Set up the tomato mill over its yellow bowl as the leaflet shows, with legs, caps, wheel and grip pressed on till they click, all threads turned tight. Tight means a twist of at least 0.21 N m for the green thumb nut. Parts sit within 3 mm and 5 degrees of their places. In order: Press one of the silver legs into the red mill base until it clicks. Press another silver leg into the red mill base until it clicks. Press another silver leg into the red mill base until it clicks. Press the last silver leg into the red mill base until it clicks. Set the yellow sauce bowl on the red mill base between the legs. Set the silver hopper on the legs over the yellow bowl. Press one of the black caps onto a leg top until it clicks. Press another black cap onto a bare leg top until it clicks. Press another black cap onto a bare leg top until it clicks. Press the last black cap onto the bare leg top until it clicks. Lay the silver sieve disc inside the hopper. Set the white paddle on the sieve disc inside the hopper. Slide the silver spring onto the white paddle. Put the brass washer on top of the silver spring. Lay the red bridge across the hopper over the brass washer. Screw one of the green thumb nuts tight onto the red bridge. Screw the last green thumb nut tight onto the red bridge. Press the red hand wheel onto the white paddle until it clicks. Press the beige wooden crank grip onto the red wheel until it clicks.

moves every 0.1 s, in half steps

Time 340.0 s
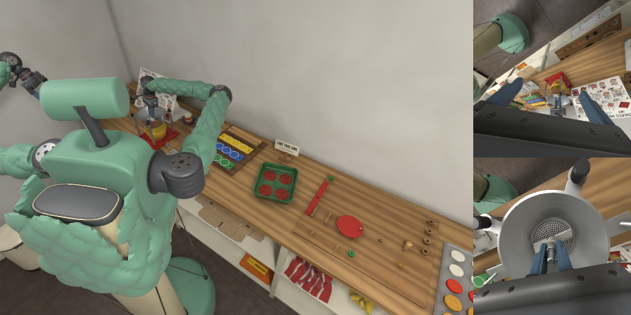C544 R359731578488599489432500573023e476663522 L254671536542590505488500599110e198666419

hold
R503498497
hold
hold
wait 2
R501482496
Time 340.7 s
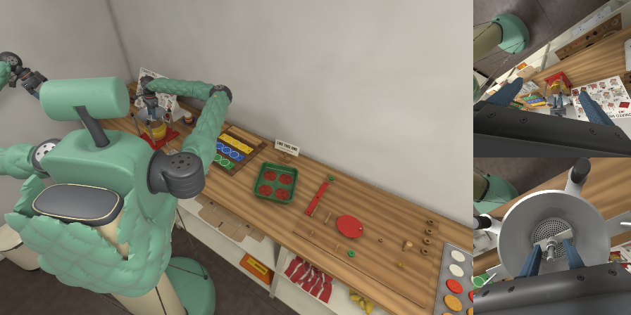C544 R359731578488599489432500573043e476663522 L254671536542590505488500599110e198666419

R501462496
R502438498
R505420497
R508404493
R517402485
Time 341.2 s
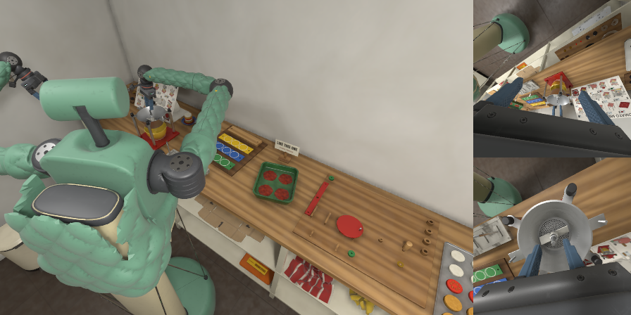C544 R359715578488599489432500573043e478655522 L254671536542590505488500599110e198666419

R548436467500504500500
R581474448500506498500e574484481
R599498440500508498500e587494476
R597502437500508500500e588502472
R598506435498508500500e589508468
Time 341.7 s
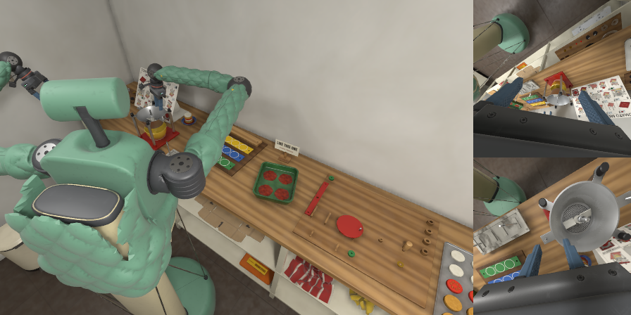C544 R381707564488599490437500577043e500649515 L255671536542590505488500599110e198666419

R594506436498506498500e581504466
R594508436498506498500
R594506436500506498500
R596506437500508498500
R595504439500508498500
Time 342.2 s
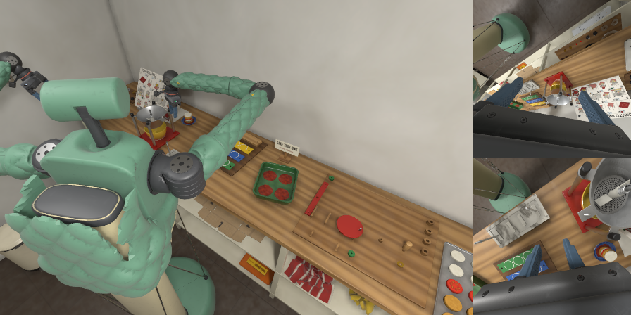C544 R406709548489599492442500581043e525649502 L254671536542590505488500599110e198666419

R595504439498506500500e577502445
R596504437498506500500
R598504435498508498500
R594504436500508498500
R594506436500506498500
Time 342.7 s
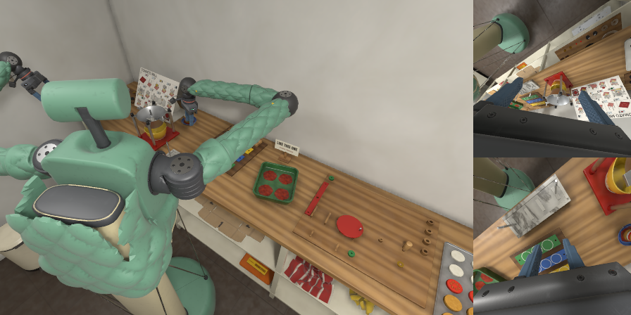C544 R430711531489599493447500585043e549650483 L254671536542590505488500599110e198666419

R596506435500506498500e568504423
R596510437498506498500e567502418
R591512438498506498500
R594514436500506498500
R594514436500508498500
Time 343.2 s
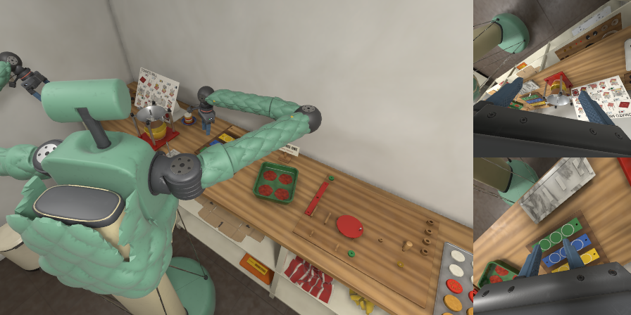C544 R455714515490599494452501588043e568652458 L254671536542590505488500599110e198666419

R594516434500508498500e557512396
R592516434500506498500
R592512436500506500500
R591514438498508498500
R594514436498508498500
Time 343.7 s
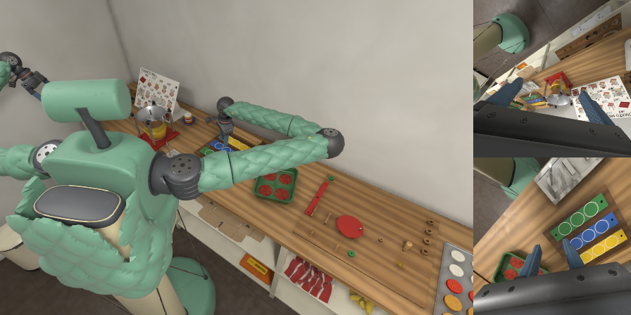C544 R477718500491599494458501591043e582657426 L254671536542590505488500599110e198666419

R592516436500506498500e529510377
R594516434500506498500
R592514436500506498500
R592514436500508498500
R592514436500508498500
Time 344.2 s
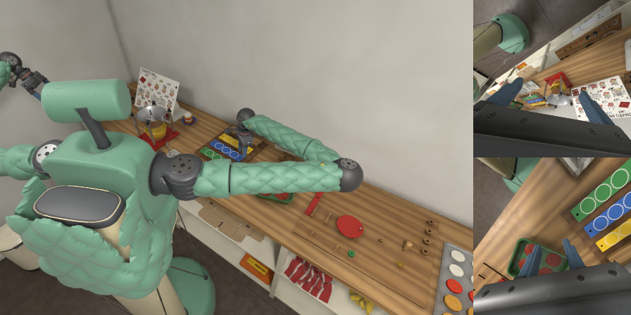C544 R501722483492600496464501593043e588661389 L254671535542590505488500599110e198666420

R592516436500506498500
R594516434500506498500
R592514436498508498500
R594514434498508498500
R590514435500506498500e470508391
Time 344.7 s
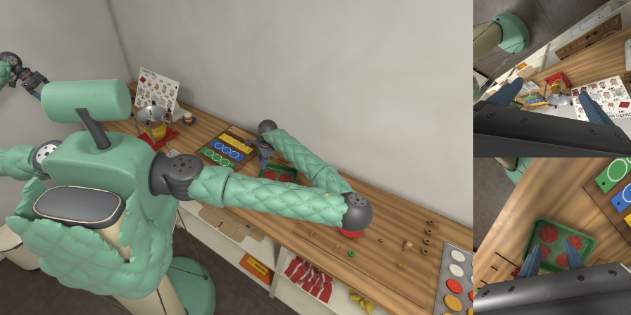C544 R528727464493600496471502596043e584663355 L255671536542590505488500599110e198666420

R592516434500506498500e466510390
R592516434500508498500e463510398
R592516434500508498500e461506406
R590516434500508498500e460500418
R590516434500506498500e460500422
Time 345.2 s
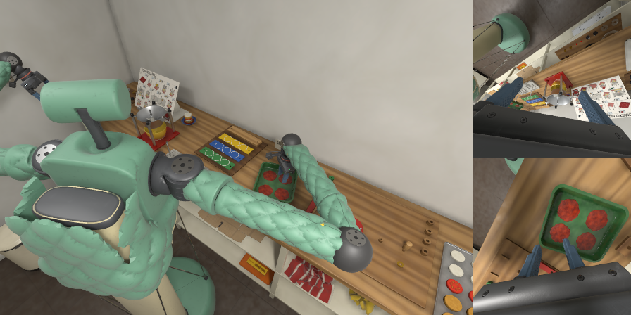C544 R552732447494600497477501597043e573665326 L255671535542590505488500599110e198666420

R590514435500506498500e460502428
R590514435500508498500e462500439
R592514434500508498500e463502445
R590514435500506498500e466498450
R590516434501506496500e468498458
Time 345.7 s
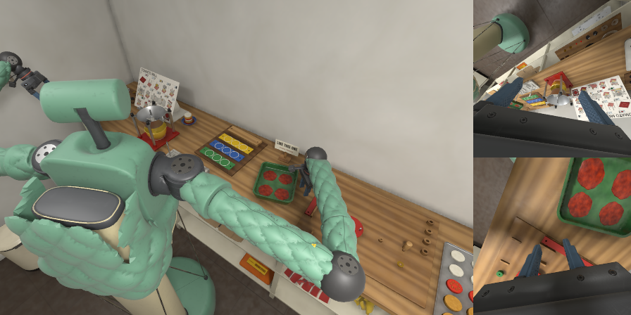C544 R576736430494600498483501599043e562666309 L255671536542590505488500599110e198665420

R590516432501508496500e469502463
R590516432500508498500e471502463
R588516435500506498500e477498473
R588520433500506498500e480500477
R588520435500506498500e485504484
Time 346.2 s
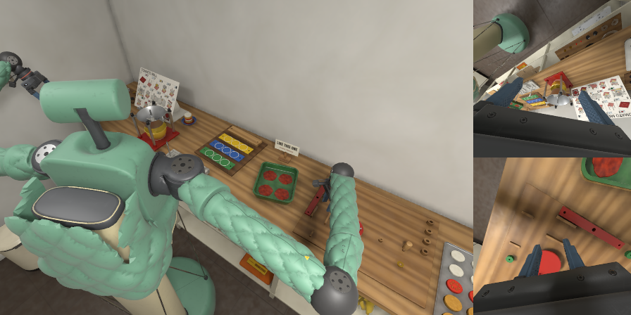C544 R597741414496600499489501599043e554666300 L255671536542590505488500599110e198665420

R588524433500508498500e487502485
R586526435500508498500e492500490
R588526433500508498500e493506492 Le500504500
R588522433499506496500e497508497
R589524431499506496500e497506497
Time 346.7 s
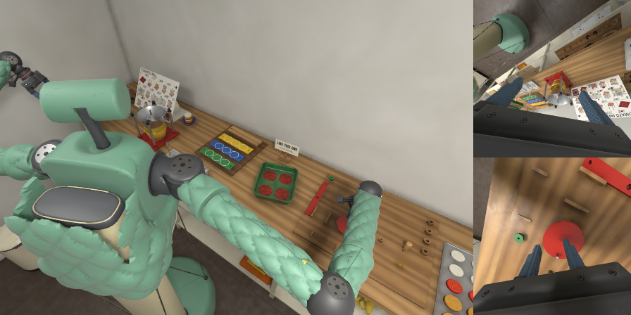C544 R621747397497600499495501600043e552667297 L255670536542590505488500599110e198665420

R586526433500508498500e502512502
R586524433500508498500e507508508
R586524433500506498500e512508513
R586524433501506496500e513508515
R584524434501508496500e515514517
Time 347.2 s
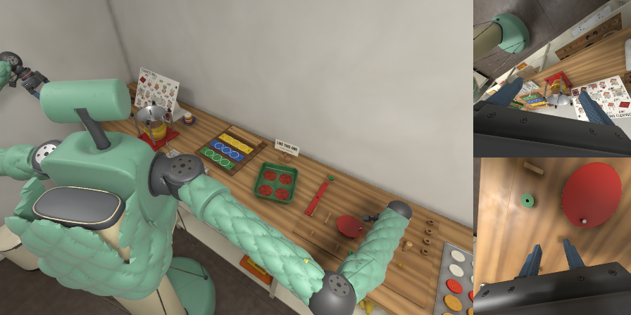C544 R646755377498600500502500600043e553670299 L255670536542591505488500599110e198665420

R586524433500508498500e518514522
R586524435500506498500e521518527
R576520441499506496500e521514527
R566518451499506496500e519510527
R549516462
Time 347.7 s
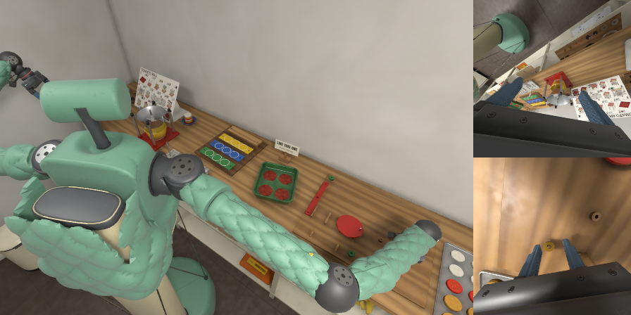C544 R667762362500600500509500600043e559673305 L255670536542591505488500599110e198665420

R532510476500502498500
R515504489
hold
hold
hold
R498496498
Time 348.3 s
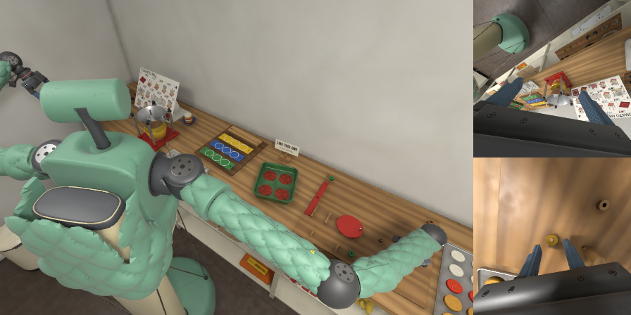C544 R670763360500600500509500600043e560674308 L255671536542591505488500599110e198665420

R497496497
R494496499
R494496499
hold
hold
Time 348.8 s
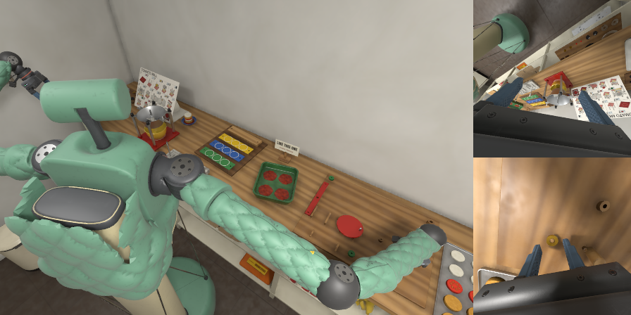C544 R669763360500600500509500600043e560674307 L255670536542591505488500599110e198665420

R498512500
R498528500
R498532500e503516507
R498524498
R498512498
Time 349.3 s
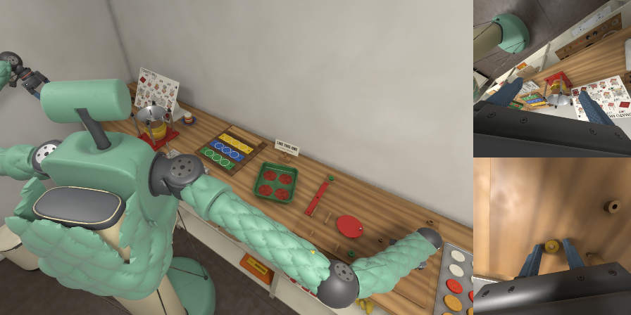C544 R669770360500600500509500600043e561677309 L255670536542591505488500599110e198665420

hold
hold
R498496498500500500460
R498496498500500500460
R498496500500500500460
R498496500500500500472
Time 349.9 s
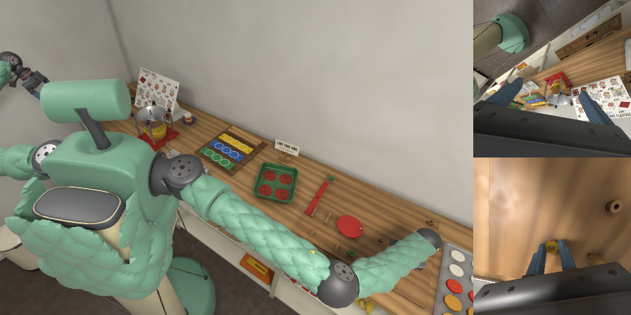C544 R669770360500600500509500600025e561677309 L255670536542591505488500599110e198665420

hold
hold
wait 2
R498482500
R496464499
R487444505e491484484
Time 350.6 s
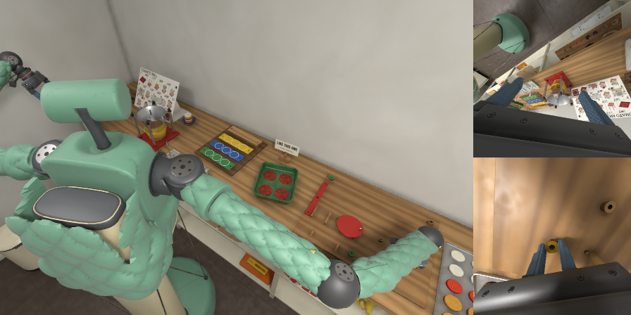C544 R669766360500600500509500600025e561675308 L255670536542591505488500599110e198665420

R474434517500498500500e483482476
R448442540500496500500e478480471
R426460560500494500500e481480473
R414472567500494500500e479488473
R413474569502494502500e482490478
